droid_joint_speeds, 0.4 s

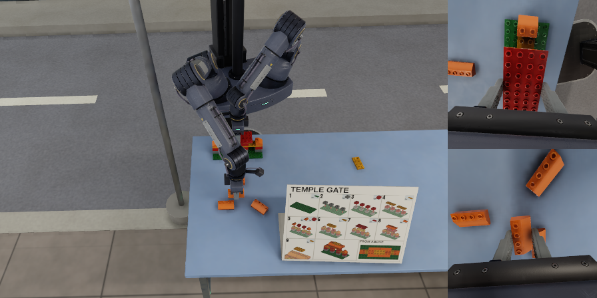R joints 12 54 11 79 -38 51 -52, 559 -241 52, 0 0 -100, 95 -32 0, 31. L joints -43 59 11 97 -32 45 -31, 324 -142 97, 1 0 -100, -95 32 -1, 63. Torso joints 516. Base. Camera 1224 -511 1185, -61 21 -77, 35 94 -2

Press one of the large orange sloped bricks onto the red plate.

[0.00, 0.00, 0.00, 0.01, 0.00, 0.00, 0.00, 1.00, -0.01, 0.01, 0.00, -0.01, 0.01, 0.02, 0.00, 0.33, 0.001, 0.000, 0.000, 0.000]
